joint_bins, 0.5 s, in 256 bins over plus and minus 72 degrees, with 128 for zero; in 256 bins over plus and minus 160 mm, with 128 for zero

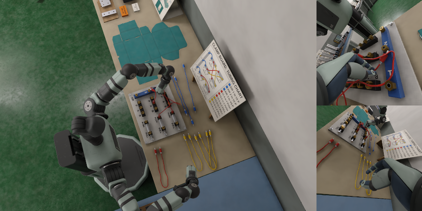R joints 162 53 11 102 27 -46 -98, 462 -314 987, 0 1 -100, 44 90 1, 13, tips 13 22 105, 13 58 106, 5 36 63, -8 34 55. L joints 118 18 5 69 -11 -83 -145, 490 263 858, -1 -1 -100, 83 56 -1, 0, tips 13 -34 105, 14 -47 106, 6 -37 53, -8 -35 48. Torso joints 659. Base. Camera 317 -376 2408, 8 33 -94, 94 -34 -4

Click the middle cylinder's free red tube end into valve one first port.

128 128 128 128 128 128 128 41 128 128 128 128 128 128 128 128 128 128 128 128 121 124 141 107 132 114 135 1 128 128 128 128 128 128 128 128 128 128 127 127 128 128 128 128
